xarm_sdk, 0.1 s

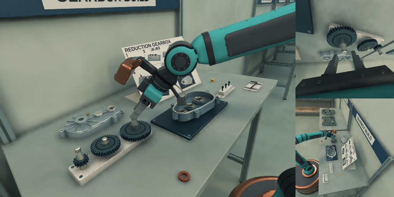R 553 299 104, 55 34 -76, -52 86 0, 42. Camera 181 633 382, 62 -66 -42, -75 -65 -8
arm.set_servo_cartesian([553.2, 299.1, 104.1, 179.8, 40.3, -149.0])
arm.set_gripper_position(322)

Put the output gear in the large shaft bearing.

arm.set_servo_cartesian([560.5, 302.9, 84.8, 179.7, 40.4, -149.0])
